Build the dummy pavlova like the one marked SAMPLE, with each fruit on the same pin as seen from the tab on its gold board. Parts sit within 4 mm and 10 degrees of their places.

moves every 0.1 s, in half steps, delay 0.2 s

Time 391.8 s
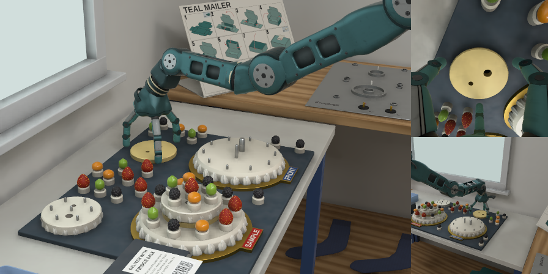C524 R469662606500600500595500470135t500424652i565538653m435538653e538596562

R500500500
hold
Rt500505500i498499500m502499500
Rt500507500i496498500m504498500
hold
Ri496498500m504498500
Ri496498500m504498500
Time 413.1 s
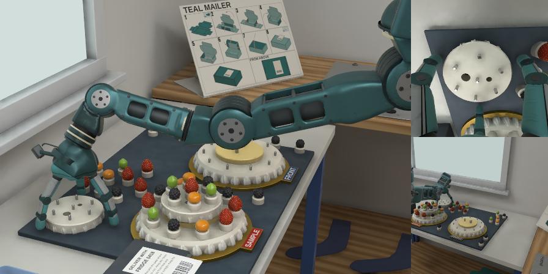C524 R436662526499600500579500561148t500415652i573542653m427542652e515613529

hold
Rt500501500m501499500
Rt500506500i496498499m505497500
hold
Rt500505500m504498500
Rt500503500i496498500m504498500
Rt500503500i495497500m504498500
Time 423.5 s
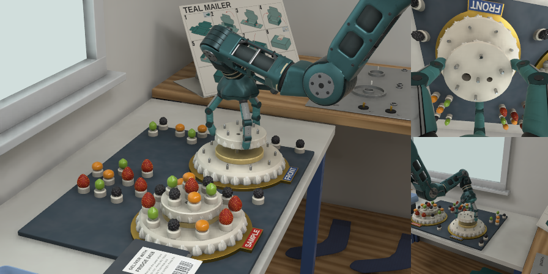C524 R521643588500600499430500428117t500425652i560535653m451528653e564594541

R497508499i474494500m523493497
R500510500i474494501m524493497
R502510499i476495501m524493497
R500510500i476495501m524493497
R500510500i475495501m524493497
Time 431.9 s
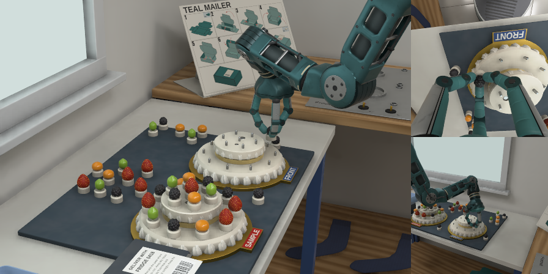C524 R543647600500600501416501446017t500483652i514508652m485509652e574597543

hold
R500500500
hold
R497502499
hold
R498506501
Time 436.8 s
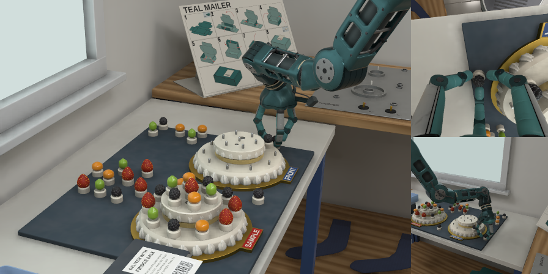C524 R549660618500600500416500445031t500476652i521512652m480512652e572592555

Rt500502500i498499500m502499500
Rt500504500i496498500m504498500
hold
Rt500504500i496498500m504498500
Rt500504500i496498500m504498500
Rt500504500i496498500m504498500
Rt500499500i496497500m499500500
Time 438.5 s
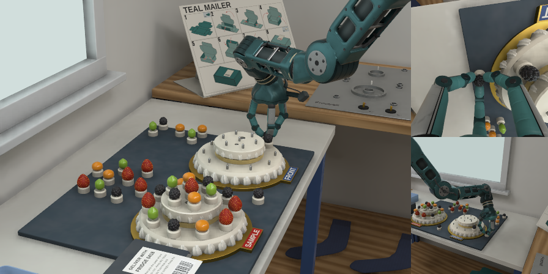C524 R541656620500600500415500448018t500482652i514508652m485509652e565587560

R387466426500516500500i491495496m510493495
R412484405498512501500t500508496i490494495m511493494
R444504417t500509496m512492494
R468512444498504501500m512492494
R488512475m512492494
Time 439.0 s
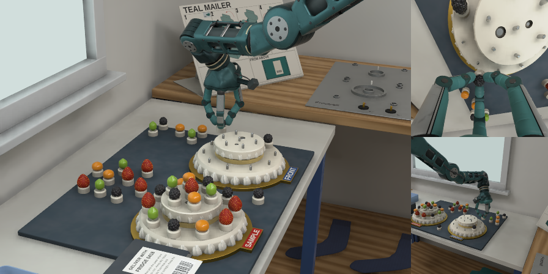C524 R509646607500600500408500461018t500483652i514508652m485509652e543571560

Rm512492494
hold
hold
hold
Rm512492493
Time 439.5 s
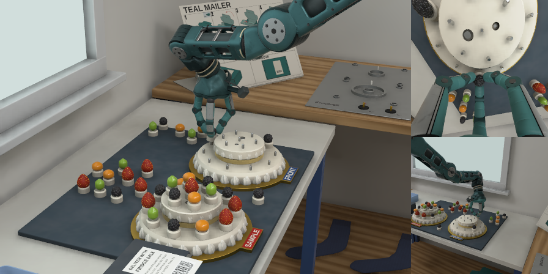C524 R506648602500600500407500462018t500483652i514508652m485509652e542572559

R500502500
R498506501m512492493
R498510501m511492493
R500512500m511492493
R502512499m511492493
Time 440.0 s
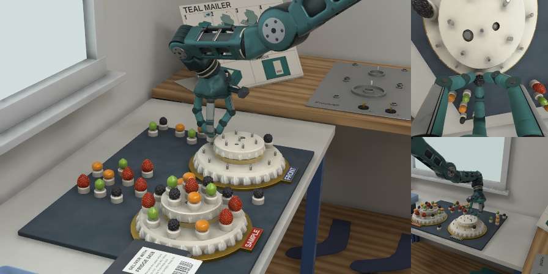C524 R506648602500600500407499462018t500483652i514508652m485509652e541570559

R500512500m511492494
R500512500m511492494
R500510500t500509495m511492494
Rm511492494
R500500500t500509496m511492494
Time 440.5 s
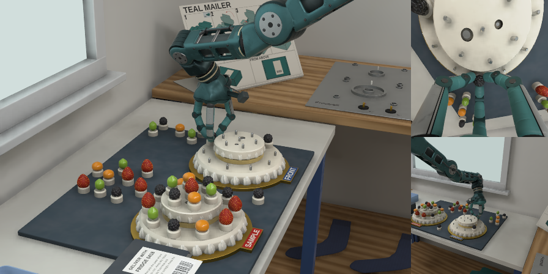C524 R506651602500600500407500462018t500483652i514508652m485509652e540568560

Rm511492494
Rm511491494
Rm511491494
Rm511491494
Rm511491494
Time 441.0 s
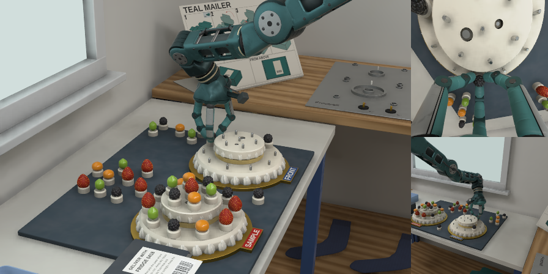C524 R506651602500600500407500462018t500483652i514508652m485509652e540568560

Rt500508496i492495496m510493495
Rt500503498i496498498m504497498
Rt500499500i501500500m499500500
Rt500499500
Rt500498500i501501500m499501500
Rt500498500i502501500m498501500
Rt500498500
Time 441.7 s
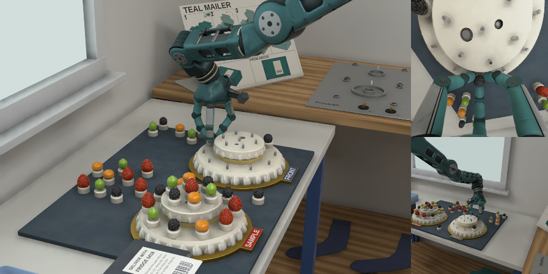C524 R506651602500600500407500462021t500481652i516509652m483510652e540568560

Rt500499500i502501500
Rt500499500i502501500m499501500
R500494500m499501500
R500486500
R496474498502494499500
R492462493502486499500t500499500
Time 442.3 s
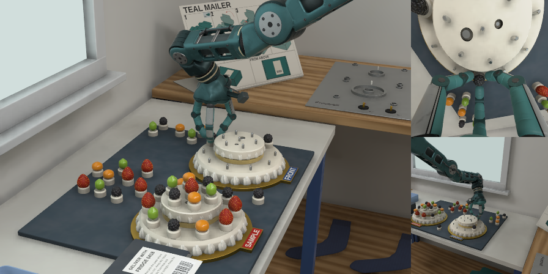C524 R506651602500600500407499462026t500479652i518511652m481511652e540569560

R480462486501472497500i501500500
R471474477501456497500
R458488471502438496500
R450496464502424496500
R444498463503418498500
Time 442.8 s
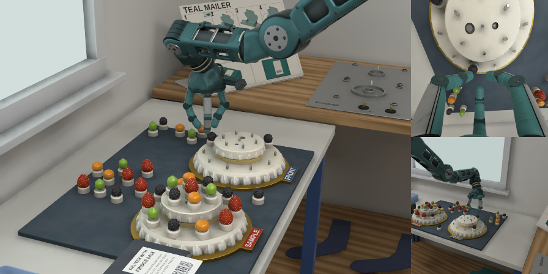C524 R500643598501600501423502436028t500478652i519511652m481511652e542575553

R444500463504416500500
R446500462506416499500
R446500462506418499500
R446500462504418500500
R446502462505418502500
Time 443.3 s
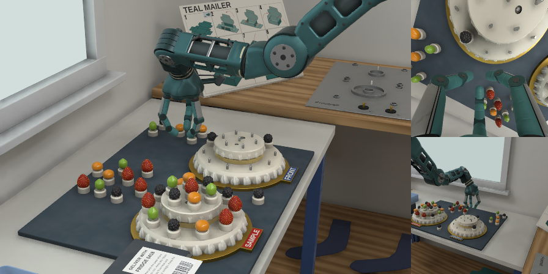C524 R487642589501600506480506402028t500478652i519511652m481511652e543580544

R446504462505418502500
R446510462504420502500
R452520468502426503500
R459532473503436505500
R470534480502454503500
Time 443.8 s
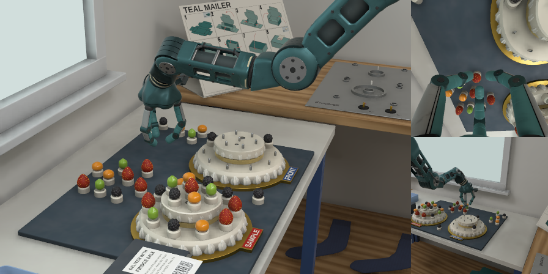C524 R472645579495599509555510417028t500478652i519511652m481511652e547585538

R481528488501472502500
R491514496501486502500
hold
hold
hold
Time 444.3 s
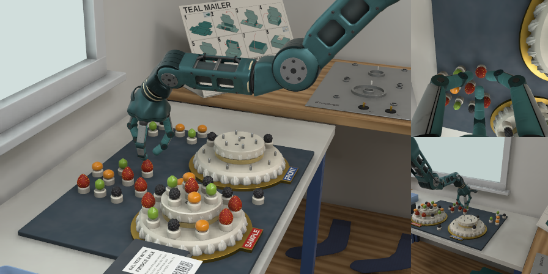C524 R467650576491599509573512433028t500478652i519511652m481511652e547585537

Rt500497500i502501500m497502500
Rt500495500i504502500m496503500
hold
hold
hold
R499516498500498500500
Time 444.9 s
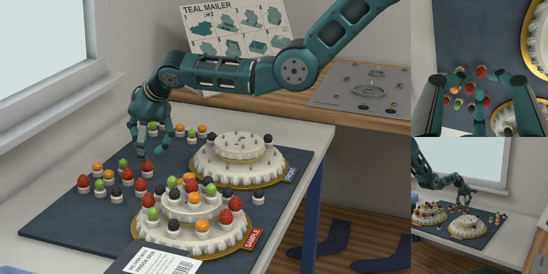C524 R467650576491599509573512433035t500473652i522513652m478513652e547585538

R499534498500494500500
R500546500500492500500
R501546502500494500500
R501532502498496501500
hold
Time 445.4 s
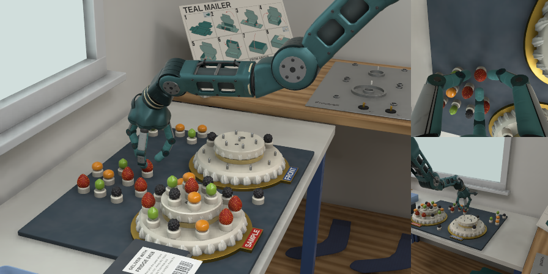C524 R467656576491599508575512435037t500473652i523513652m477513652e546585538

R500500500
hold
Ri499500500m501499500
Rt500503500i497498500m504498500
hold
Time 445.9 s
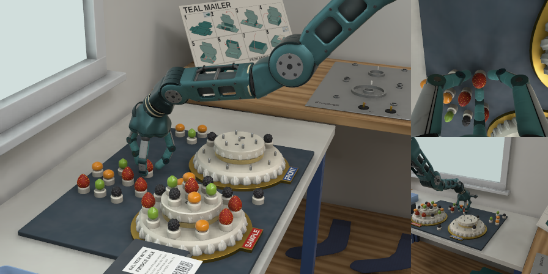C524 R467660576490599507576512436037t500473652i523513652m477513652e545584539

Rt500503500i497498500m504498500
Rt500503501i496498500m504498500
Rt500503501m504498500
Rt500504500i496498500m504498500
Rt500505500i496498500m504497500
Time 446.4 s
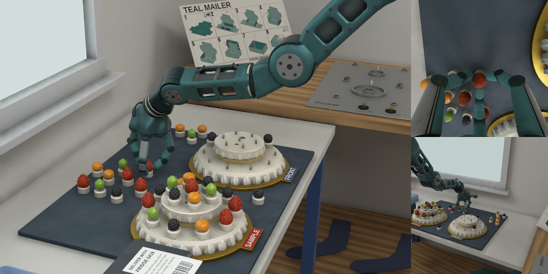C524 R467660576490599507576512436027t500477653i519511652m482510653e545584539

Rt500502499i498499499m503498499
Rt500506498i493496497m508496496
Rt500509496i489493494m512493493
Rt500510495i488493493m512493493
hold
R510492501t500509496
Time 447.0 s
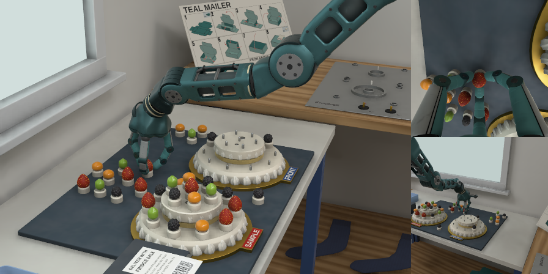C524 R467660576490599507576512436022t500479652i517510652m484509652e545584539

R525480504502502499500
R551464508500504500500i489494495
R572448510500506500500
R592434512500508500500
R609424514500510500500
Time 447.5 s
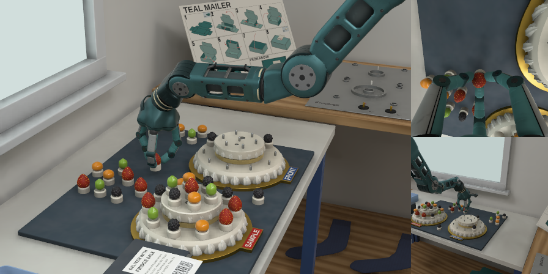C524 R476653577490599508575512435022t500479652i517510652m484509652e556591537

R624422517499512498500
R634434518499516498500
R640452519499518498500
R642474518499522498500
R640490519501524497500
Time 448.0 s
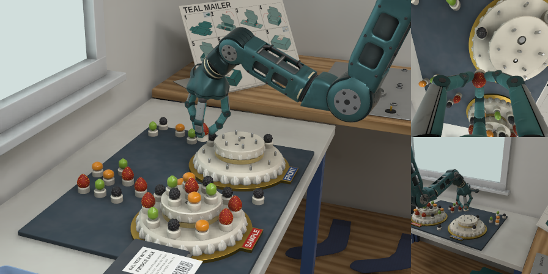C524 R504637581491599509567513427022t500479652i517510652m484509652e575599532

R634500518501526497500
R623508518499526498500
R598522515499522498500
R570538511501518497500
R538550506
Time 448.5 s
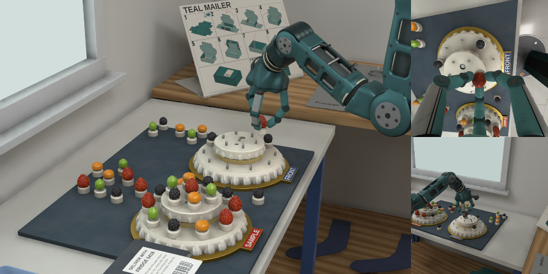C524 R538635585493599510551513415022t500479652i517510652m484509652e594603522

R515552503
R503540501500502500500
R500526500500502500500
hold
R500502500
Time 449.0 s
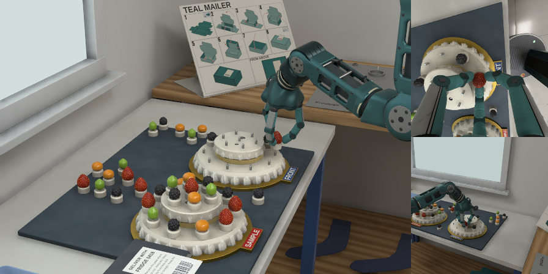C524 R545646586494599511545512412022t500479652i517510652m484509652e600602516

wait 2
R500500500
R499500498
R499504498
R499508498
R499510498
R500512500
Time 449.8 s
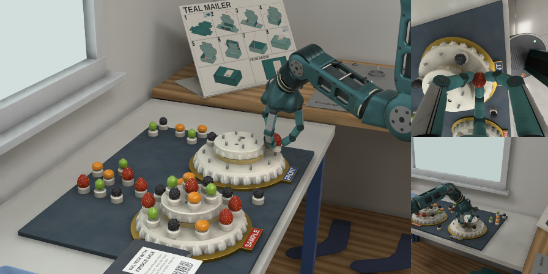C524 R545648586494599511545512412022t500479652i517510652m484509652e600602516

R500512500
R500512500
R500510500
R502506499
hold
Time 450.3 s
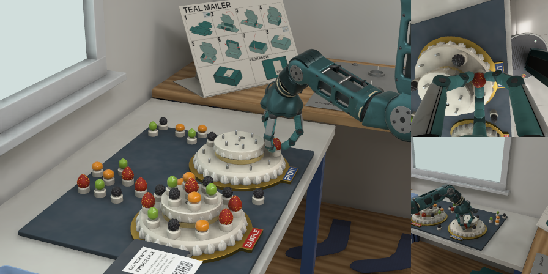C524 R545650586494599511545512412022t500479652i517510652m484509652e600602516

hold
Rt500508497i490494495m510495495
Rt500504499i495497498m505498498
Rt500499500i501500500m499500500
hold
Rt500498500i502501500m499501500
Rt500498500i502501500m498501500
Rt500497500i503502500m497501500
Ri502501500
Rt500499500m497502500
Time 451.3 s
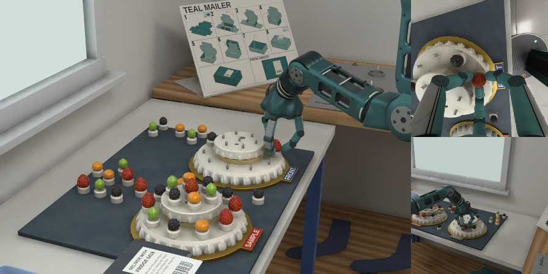C524 R545651586494599511545512412028t500476653i519511652m482510652e601602515

Ri501501500
Rm498501500
R498494501
R498486501
R498470501
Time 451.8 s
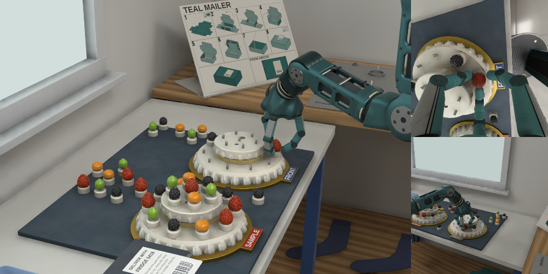C524 R545651586494599511545512412033t500475652i521512652m479512652e601602515

R497454502
R481446515500496500500
R459450530500494500500
R433466552499492498500
R410482567499490498500
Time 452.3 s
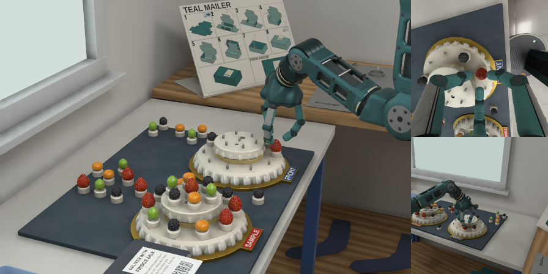C524 R544642587494599511546512412034t500475652i522513652m478513652e599603518

R394494581500488500500
R389500584501488502500
R387512585501490502500
R387526585501490502500
R398540576501492502500
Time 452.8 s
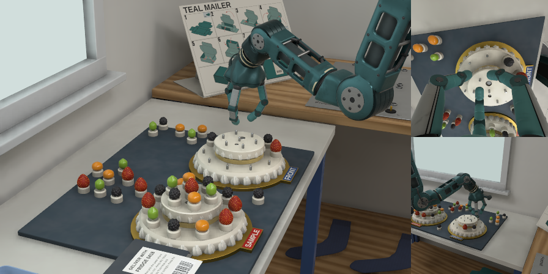C524 R521638604494599510554512416034t500475652i522513652m478513652e579599538

R413548566501494502500
R433546552501496502500
R454534536501496502500
R474522519
R491512508
